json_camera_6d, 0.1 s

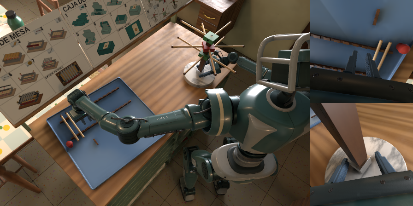R 279 -200 1397, -87 31 37, -8 -84 53, 67. L -343 89 1131, -5 53 85, -77 52 -37, 22. Base. Camera 1916, 4 -54 -84
{"right": {"position": [0.279, -0.200, 1.397], "rotation": [-0.480, -0.438, -0.760, -0.075, -0.843, 0.533], "gripper": 0.067}, "left": {"position": [-0.343, 0.089, 1.131], "rotation": [0.641, 0.665, -0.383, -0.766, 0.524, -0.372], "gripper": 0.022}, "base": [0.000, 0.000, 0.000]}

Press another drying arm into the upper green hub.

{"right": {"position": [0.288, -0.191, 1.423], "rotation": [-0.529, -0.420, -0.738, -0.078, -0.842, 0.535], "gripper": 0.067}, "left": {"position": [-0.344, 0.088, 1.133], "rotation": [0.641, 0.663, -0.386, -0.766, 0.523, -0.374], "gripper": 0.022}, "base": [-0.005, 0.007, -0.002]}
